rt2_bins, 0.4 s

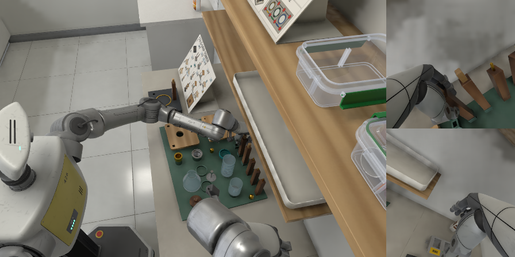R 658 -170 529, 0 0 -100, 100 0 0, 104, tips 9 -10 133, 25 112 135, 7 113 135, -11 113 131. L 773 423 129, 7 2 -100, -96 -26 -7, 24, tips 15 -30 134, 26 -70 136, 7 -71 135, -11 -43 71. Base. Camera 510 -342 1200, 1 62 -78, 100 -1 0

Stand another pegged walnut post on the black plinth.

0 128 128 128 128 128 128 0 128 128 128 128 128 128 128 128 128 128 128 128 128 128 128 128 128 128 244 128 125 127 128 130 128 128 130 127 128 128 128 128 128 128
